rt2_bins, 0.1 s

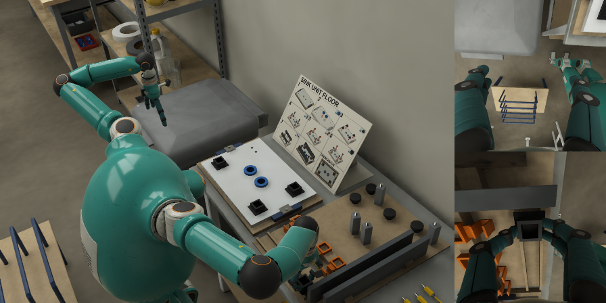R 319 -403 904, -1 -1 -100, -100 0 1, 34, tips 0 -26 145, 12 25 147, -12 25 147. L 221 454 1076, 0 0 -100, 0 -100 0, 126, tips 0 75 145, 12 -74 147, -12 -74 147. Base. Camera -206 -1105 2158, 32 70 -64, 87 -48 -9

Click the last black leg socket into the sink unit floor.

0 128 128 128 128 128 128 220 128 128 128 128 127 128 128 126 128 128 128 128 128 128 128 0 128 128 128 128 128 128 128 128 128 128 128 128
